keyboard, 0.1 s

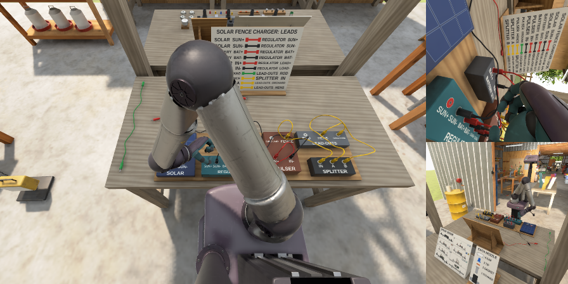R 3 657 291, 75 64 -14, 15 4 99, 13, tips 17 27 106, 18 66 108, 6 44 74, -10 40 66, -21 39 60. Base. Head 0 62. Camera 1642, 0 88 47, 100 0 0

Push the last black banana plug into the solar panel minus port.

> a15 r9 w20 i1 e2 j3
